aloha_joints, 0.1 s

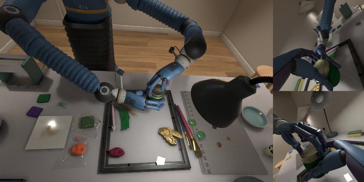R joints 99 -5 -114 62 -148 -22 -44, 753 459 848, -52 78 -35, 80 58 12, 79, tips 14 -5 145, 23 90 143, 6 89 143, -9 36 58. L joints 54 67 -33 98 104 -61 -39, 752 465 878, 19 -18 -96, -54 80 -26, 83, tips 15 9 141, 24 -89 143, 6 -89 143, -9 -35 58. Torso joints 237. Camera 1150 332 1358, -63 6 -77, 1 100 7
[0.947, 1.174, -0.583, 1.718, 1.808, -1.073, -0.674, 0.71, 0.015, 0.009, 0.141, 0.024, -0.089, 0.143, 0.006, -0.089, 0.143, -0.009, -0.035, 0.058, 1.731, -0.093, -1.981, 1.075, -2.581, -0.386, -0.764, 0.68, 0.014, -0.005, 0.145, 0.023, 0.090, 0.143, 0.006, 0.089, 0.143, -0.009, 0.036, 0.058, 0.237]

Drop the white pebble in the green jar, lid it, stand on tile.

[1.003, 1.081, -0.574, 1.576, 1.959, -1.327, -0.976, 0.58, 0.015, -0.006, 0.145, 0.023, -0.077, 0.142, 0.007, -0.078, 0.141, -0.009, -0.035, 0.058, 1.732, -0.092, -1.982, 1.076, -2.582, -0.389, -0.763, 0.55, 0.016, 0.017, 0.148, 0.023, 0.074, 0.140, 0.006, 0.073, 0.139, -0.009, 0.036, 0.058, 0.237]
